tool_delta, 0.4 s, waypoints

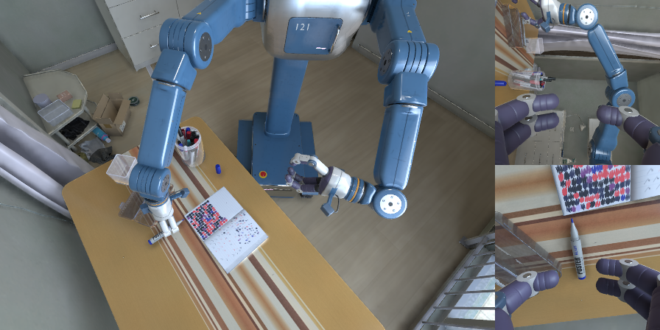R -241 728 226, -12 99 -9, 53 -1 -85, 39, tips 0 -28 129, 12 27 130, -12 27 130. L 108 520 296, -93 0 38, 0 -100 1, 39, tips 0 29 130, 12 -27 131, -12 -27 131. Camera 824, 1 87 50, 100 -2 0

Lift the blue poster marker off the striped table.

R506498539500500500501t500500500i500500500m500500500 L499462501500500499499t500500500i500500500m500500500
